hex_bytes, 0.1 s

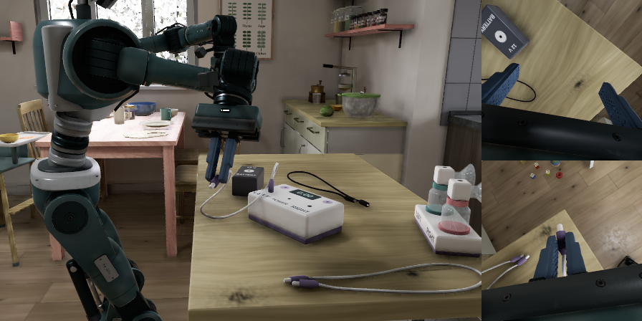R -37 191 674, -17 82 -54, -96 -1 28, 12. L -50 123 1301, 0 100 0, -42 0 91, 110. Base. Camera 374, 0 24 97, 100 -1 0

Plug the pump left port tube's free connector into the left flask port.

800800800800800800FFF8008008008008008000007BF7CD838
